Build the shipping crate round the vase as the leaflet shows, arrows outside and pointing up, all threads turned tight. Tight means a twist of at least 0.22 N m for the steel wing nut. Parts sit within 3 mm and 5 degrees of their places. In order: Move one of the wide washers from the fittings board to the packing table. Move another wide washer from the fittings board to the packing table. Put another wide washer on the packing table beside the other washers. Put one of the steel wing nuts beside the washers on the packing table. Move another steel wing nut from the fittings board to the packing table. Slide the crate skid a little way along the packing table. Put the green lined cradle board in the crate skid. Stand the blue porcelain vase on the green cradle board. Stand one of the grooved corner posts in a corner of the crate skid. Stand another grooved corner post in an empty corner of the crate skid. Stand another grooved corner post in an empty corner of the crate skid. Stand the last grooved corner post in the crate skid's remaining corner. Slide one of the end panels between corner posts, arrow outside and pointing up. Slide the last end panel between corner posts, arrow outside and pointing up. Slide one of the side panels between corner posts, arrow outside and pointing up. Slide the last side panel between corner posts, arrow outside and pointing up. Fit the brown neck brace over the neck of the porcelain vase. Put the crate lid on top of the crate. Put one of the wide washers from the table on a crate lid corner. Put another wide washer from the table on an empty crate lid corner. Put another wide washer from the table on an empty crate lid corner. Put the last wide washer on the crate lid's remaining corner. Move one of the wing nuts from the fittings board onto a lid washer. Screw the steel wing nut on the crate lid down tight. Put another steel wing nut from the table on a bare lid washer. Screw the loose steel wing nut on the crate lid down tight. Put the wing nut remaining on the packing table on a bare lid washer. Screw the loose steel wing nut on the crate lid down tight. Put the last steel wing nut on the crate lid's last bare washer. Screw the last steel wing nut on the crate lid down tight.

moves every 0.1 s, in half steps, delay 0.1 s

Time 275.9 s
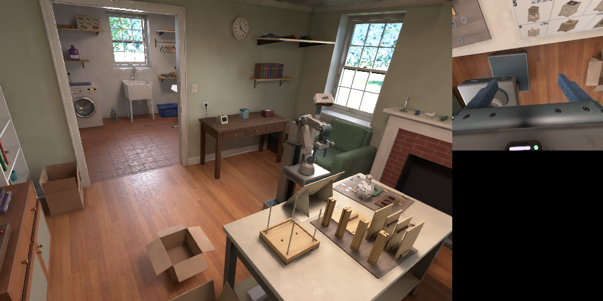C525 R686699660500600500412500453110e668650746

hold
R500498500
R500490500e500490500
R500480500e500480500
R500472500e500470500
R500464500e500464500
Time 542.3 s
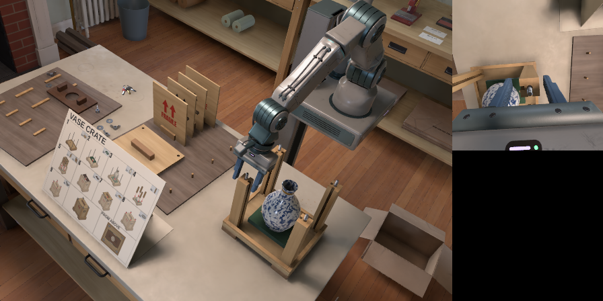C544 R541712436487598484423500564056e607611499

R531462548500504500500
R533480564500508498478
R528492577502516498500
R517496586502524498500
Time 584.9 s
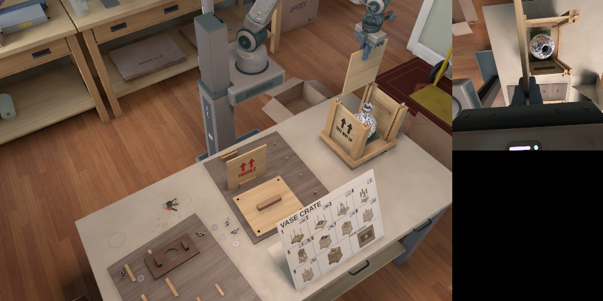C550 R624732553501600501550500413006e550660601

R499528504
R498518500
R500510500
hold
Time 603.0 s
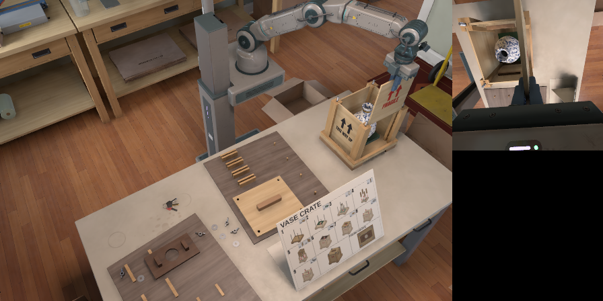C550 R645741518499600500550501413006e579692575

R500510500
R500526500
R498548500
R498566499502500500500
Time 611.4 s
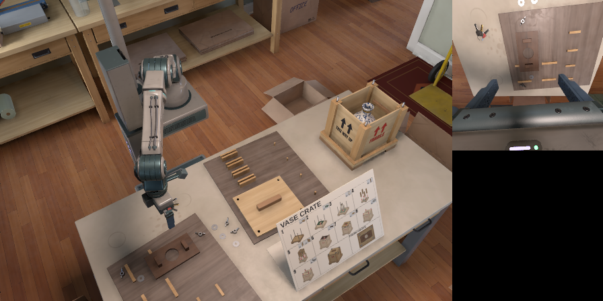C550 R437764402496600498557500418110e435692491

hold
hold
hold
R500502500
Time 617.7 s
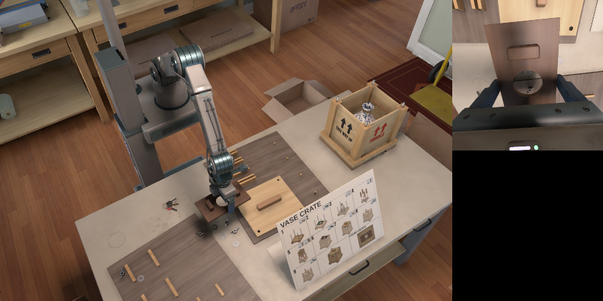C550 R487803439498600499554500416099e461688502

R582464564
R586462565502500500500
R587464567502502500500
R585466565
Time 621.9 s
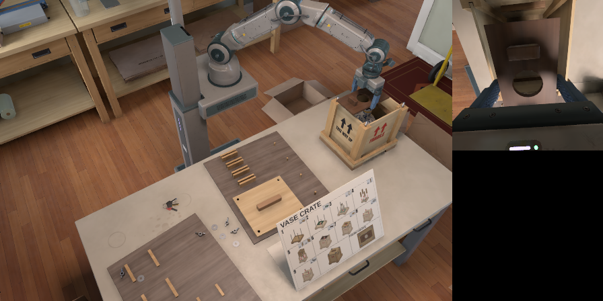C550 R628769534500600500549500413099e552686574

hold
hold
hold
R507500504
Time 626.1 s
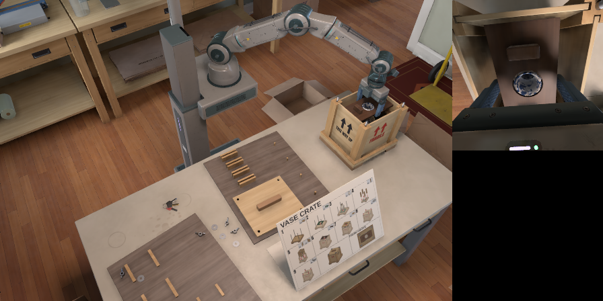C550 R638787539500600500550500413099e562699574

R500534500
R500526500
R500514500
R498508500
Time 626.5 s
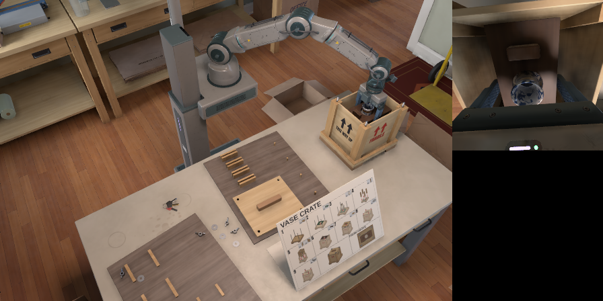C550 R638794539500600500549500413099e563702573

hold
hold
hold
hold
R500502500498500500511
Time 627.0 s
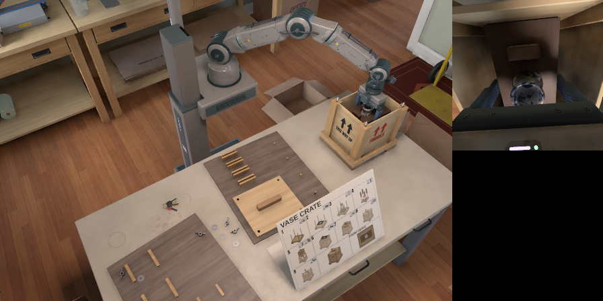C550 R638795539500600501549501413099e563703573

hold
hold
hold
R500498500
R500488500
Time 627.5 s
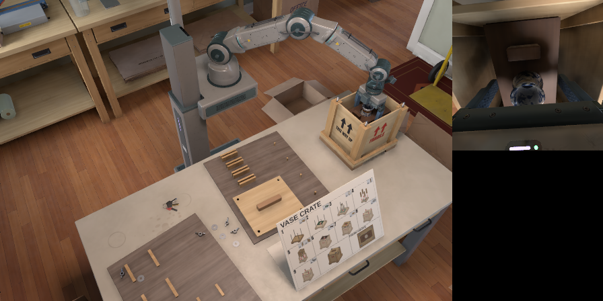C550 R638795539500600500549500413110e564703573

R500474500
R500448500
R498428500
R493418504
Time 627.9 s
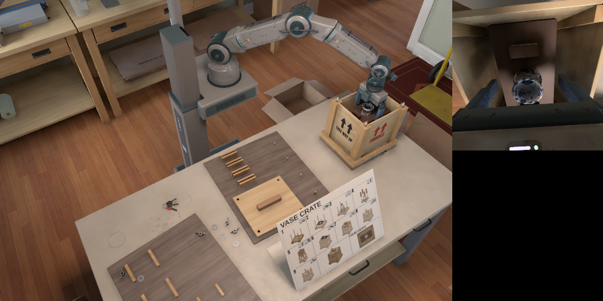C550 R638790539500600500549500413110e563700574

R483420506
R463438516
R442460523
R422478528
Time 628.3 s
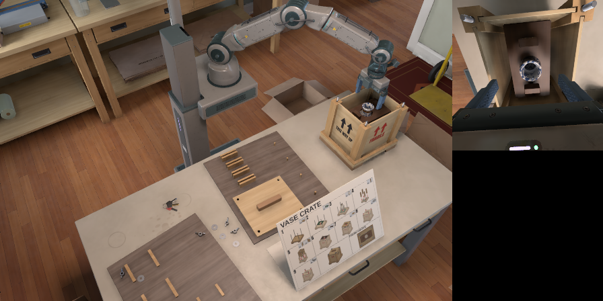C550 R635774541500600500550500413110e557691576

R414488526502500500460
R407496515502500500460
R408500503500500500460
R412502485500500502472
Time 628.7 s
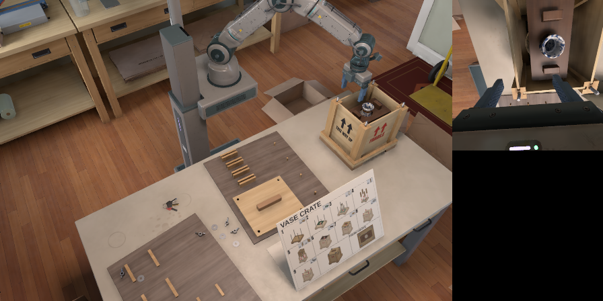C550 R615771546501600500550500413068e540673581

R418502469
R425504447
R428504434
R430506425
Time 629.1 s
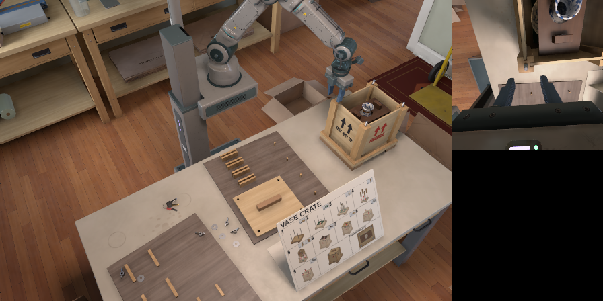C550 R600771540501600500550500413046e533669580

R432506420500502500500
R431506414
R429506413
R429506415
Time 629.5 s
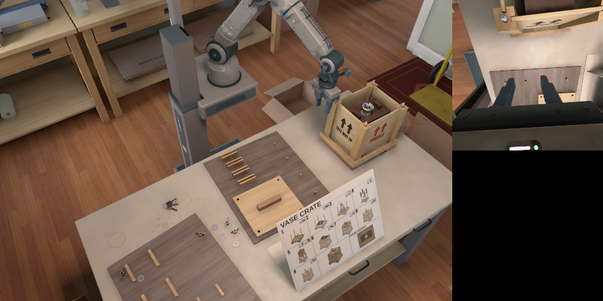C550 R583773521501600500549500413046e526667571

R431506416499502502500
R433504416
R433504416
R429504415
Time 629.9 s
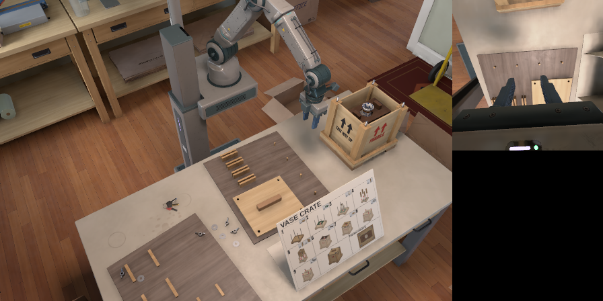C550 R570774506500600500548500412046e524669565

R429506413
R431506414500502500500
R433506416
R432506418
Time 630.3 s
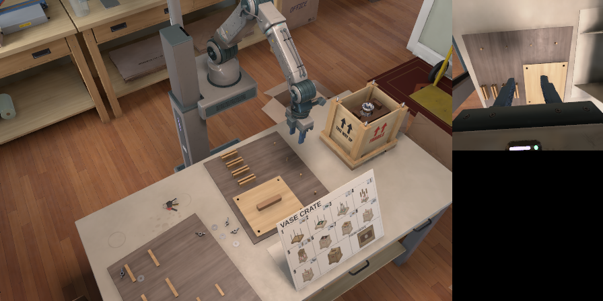C550 R555775488500600500548500412046e520672556

R432506418
R432504418
R434506418
R436512419500502502500
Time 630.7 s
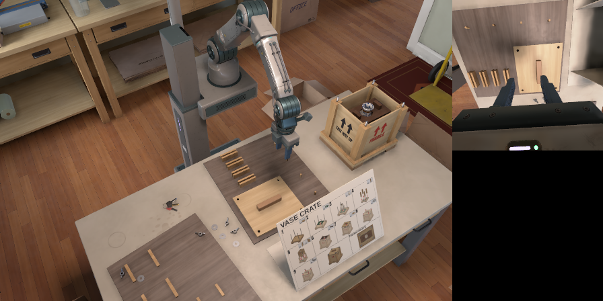C550 R539776468500600500548500412046e514679542

R440520424
R449534437
R459546451
R472562464
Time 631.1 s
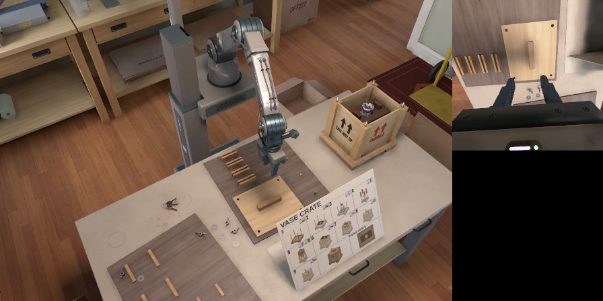C550 R528781455500600501547501412046e511687534

R481576474
R488590485
R494596491
R498600499
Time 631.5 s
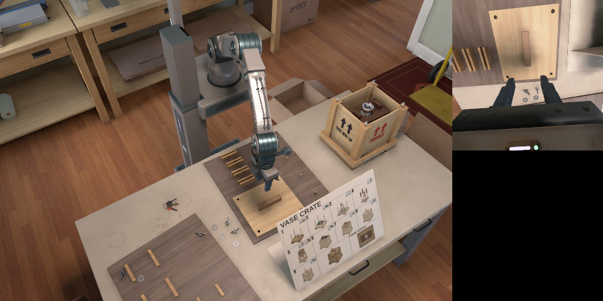C550 R523796449500600501547501411046e510697526

R500596500
R500572500
R500544500
R500518500
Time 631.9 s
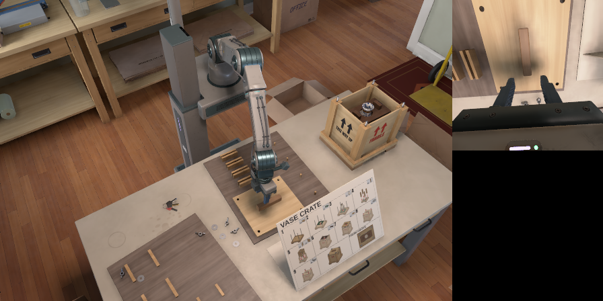C550 R523816448500600501546501411046e511708520

hold
R500500500
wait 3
R500512502
R500526502
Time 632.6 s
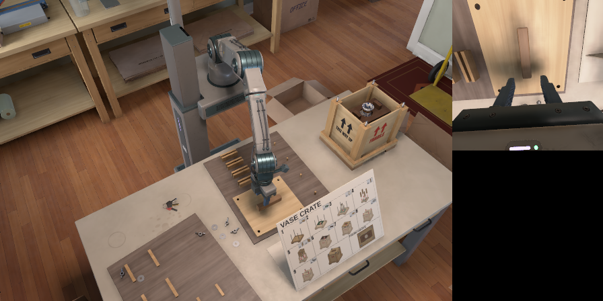C550 R523818449500600500546500411046e511708520

R500546502
R502558500501500498500
R500562502
R500554500
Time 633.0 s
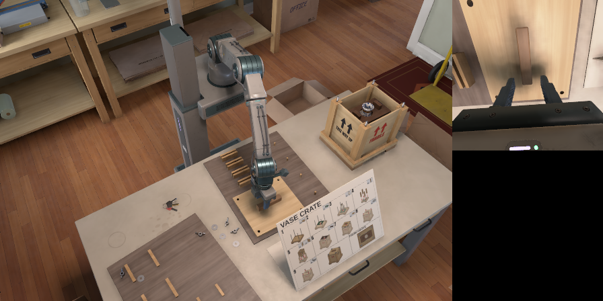C550 R523827449500600501546501411046e511714518

R500536502
R500522502
R500508500
hold
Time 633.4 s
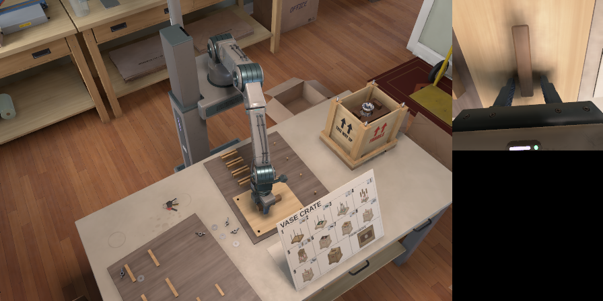C550 R523835449501600501546501411046e511720515

hold
R500500502500500500460
R500500500500500500460
R500500500500500500460
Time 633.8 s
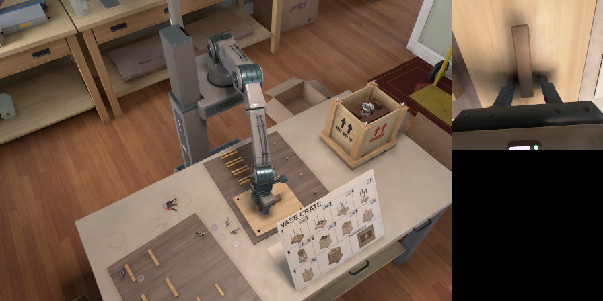C550 R523835449501600501546500411021e511720515

R500500500500500500478
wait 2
R500486500
R500470500
R500438500
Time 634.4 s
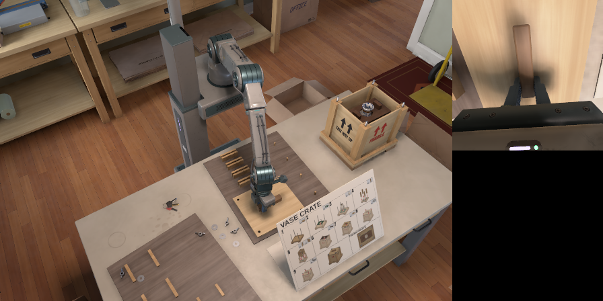C550 R523834449501600501546501411022e511718516

R500410502
R500392500
R499388502
R498386500e500440531
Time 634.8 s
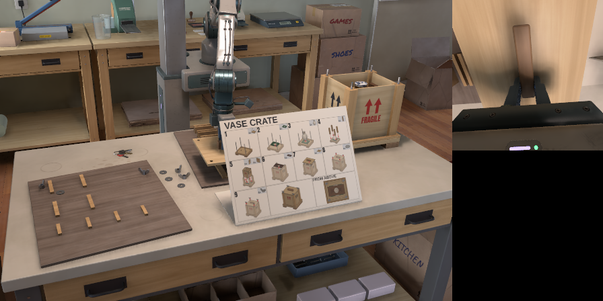C526 R500672612501600501528500404022e501561684

R501384502e506444532
R503386501e501448530
R500386500
R501390502
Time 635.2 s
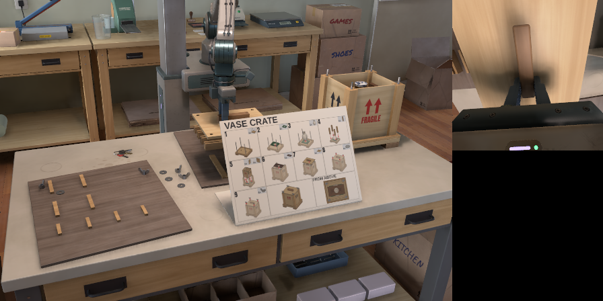C526 R500648612501600501529500404022e502549691

R504396505
R514406511
R524416518
R540432528
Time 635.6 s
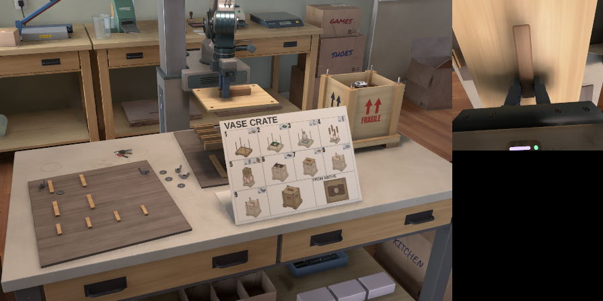C526 R501626613501600501529500404022e502540697

R553450537
R568468545
R578480554
R588490560
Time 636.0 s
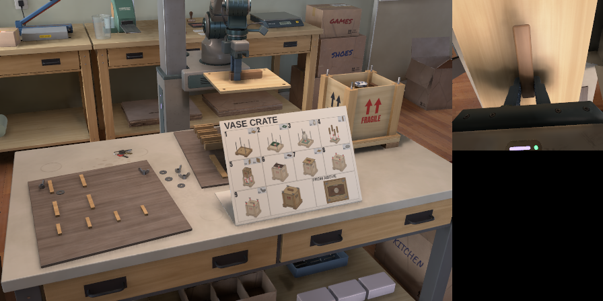C526 R512615620501600501529500404022e506532705

R592496565
R592498565
R592498565
R594498564499498498500
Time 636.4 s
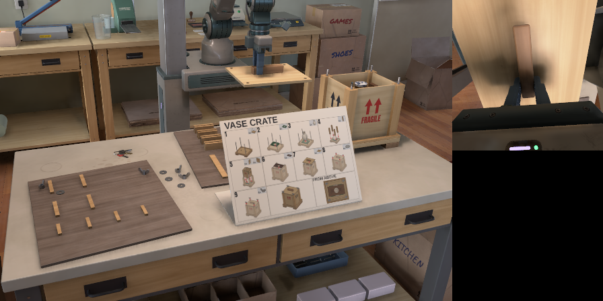C526 R531614633500600501529501404022e513526714

R594498564
R592498565
R592496565
R594496564
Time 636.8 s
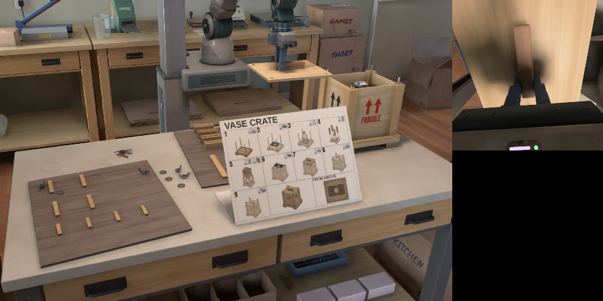C526 R554614647500600500529500404022e521522724

R594498564
R594498564
R592498565
R592498563499498498500
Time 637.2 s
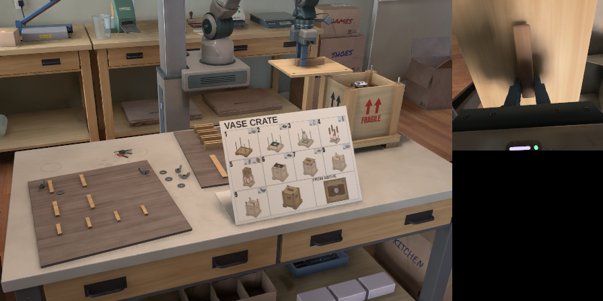C526 R571614659500600500529500404022e527522728

R591498561
R592498563
R592498565502498499500
R592498565
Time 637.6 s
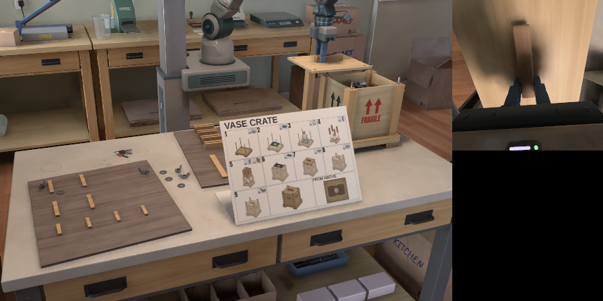C526 R591614672500600500530500405022e534523733

R593498562
R593500562
R592500563499498498500
R583506558
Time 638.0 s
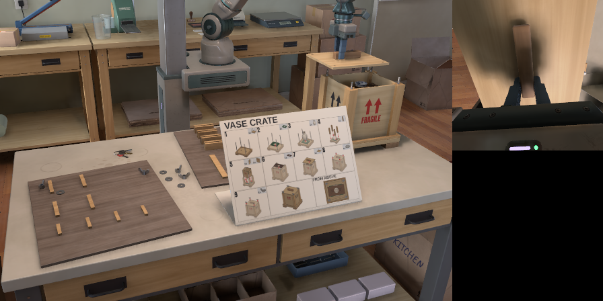C526 R610614685500600501531501405022e544528736

R570512549
R547514533
R526512517
R509506505
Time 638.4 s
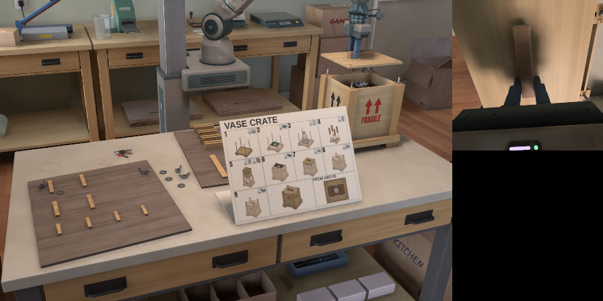C526 R625617695500600500532500405022e552533739

hold
hold
R498498501
R497498499
R497498488500500500500
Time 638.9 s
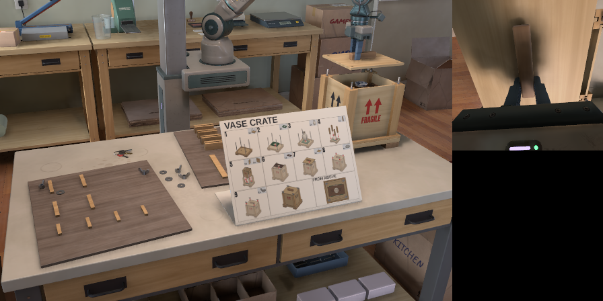C526 R626618696500600500532500405022e553534739

R495498476
R492502455
R488502437
R486504429
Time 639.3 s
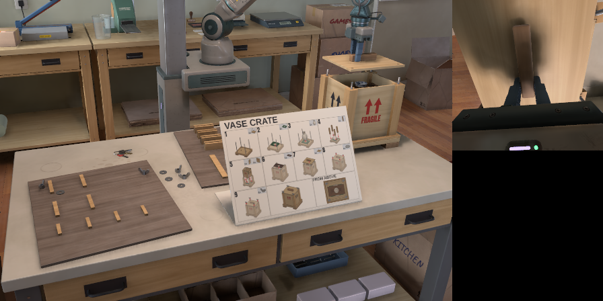C526 R625618689500600500532500405022e553535736

R489506430
R491514449
R494518469
R498514487
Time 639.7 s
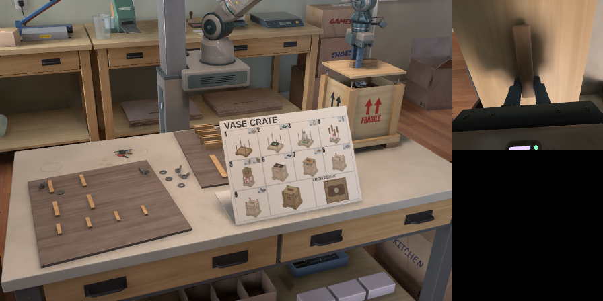C526 R623621676500600501531500405022e554541729

R498510496
hold
R500500500500502500500
hold
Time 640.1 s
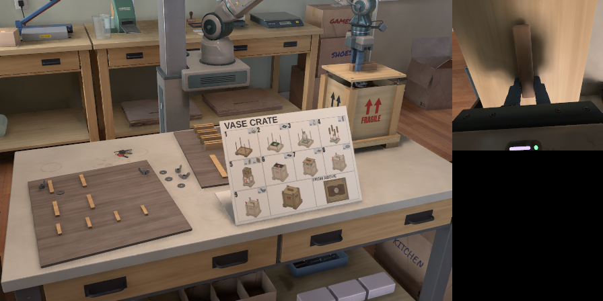C526 R622623675500600500531500405022e554542728

hold
R499498503
hold
R499502503
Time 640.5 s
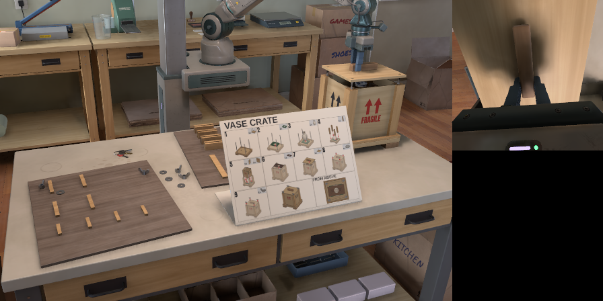C526 R622623676500600500531500405022e555542728

R501508502
R500508500
R500508500
hold
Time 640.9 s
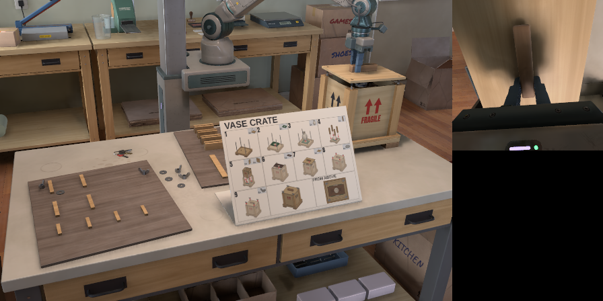C526 R623625676499600501531501405022e555543728

hold
hold
R498496501
R498492501
R498486501
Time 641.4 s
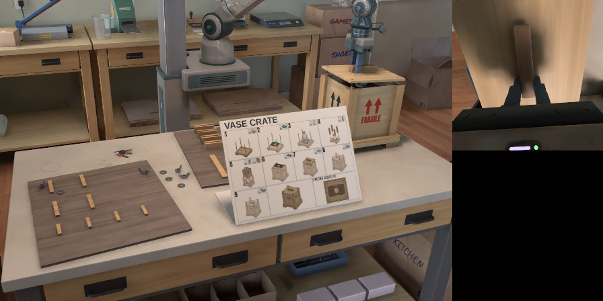C526 R623625676499600500531501405022e555542728

R498482501
R498486501
hold
hold
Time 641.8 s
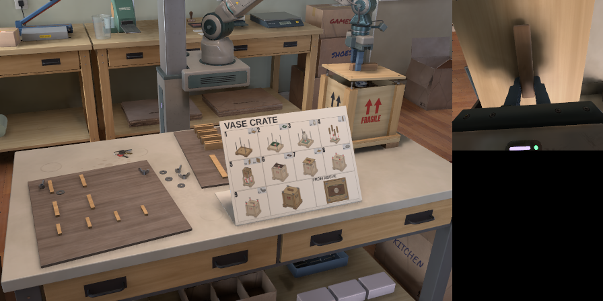C526 R623623676500600500531500405022e554542728

R500492500501500497500
R499490498502500495500
R499492498501500493500
R499500498501500493500
hold
